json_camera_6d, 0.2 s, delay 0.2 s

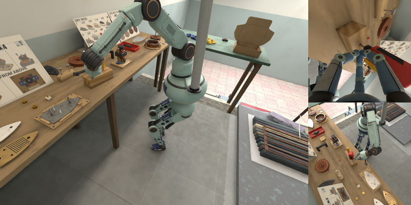R -370 -181 872, -38 5 92, 2 -100 6, 0, tips 0 -8 148, 7 4 148, -6 3 148. Base. Camera 1412, 10 -75 -66
{"arm": {"position": [-0.370, -0.181, 0.872], "rotation": [-0.924, -0.045, -0.380, 0.025, -0.998, 0.059], "gripper": 0.000, "thumb": [0.000, -0.008, 0.148], "index": [0.007, 0.004, 0.148], "middle": [-0.006, 0.003, 0.148]}, "base": [0.000, 0.000, 0.000]}

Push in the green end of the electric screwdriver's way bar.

{"arm": {"position": [-0.376, -0.183, 0.886], "rotation": [-0.924, -0.044, -0.380, 0.024, -0.998, 0.057], "gripper": 0.000, "thumb": [0.000, -0.004, 0.145], "index": [-0.001, 0.000, 0.144], "middle": [0.001, -0.001, 0.144]}, "base": [0.000, 0.000, 0.000]}
